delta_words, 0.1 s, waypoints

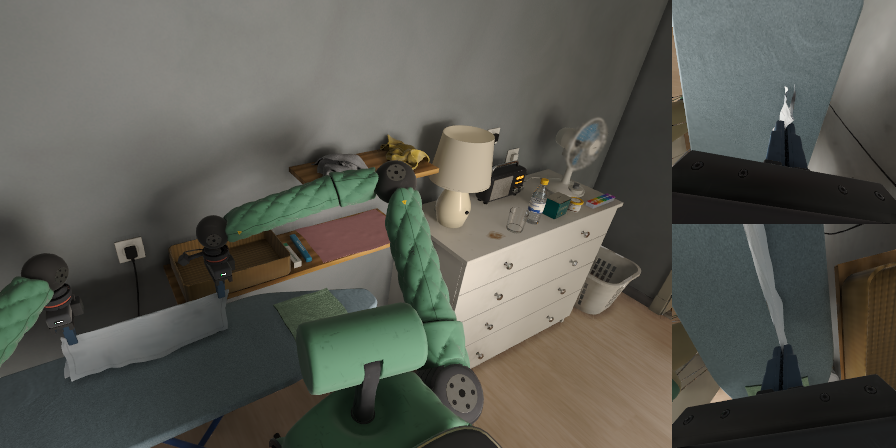R -298 841 950, -1 100 0, -51 0 86, 2. L -623 840 761, 1 100 0, -46 0 89, 2. Base. Camera 975, 2 53 85, 100 -4 0

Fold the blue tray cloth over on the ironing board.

R right 1 down 2 near 1 tipaway 0 close 2 L down 2 near 2 tipaway 0 close 2 B500500500
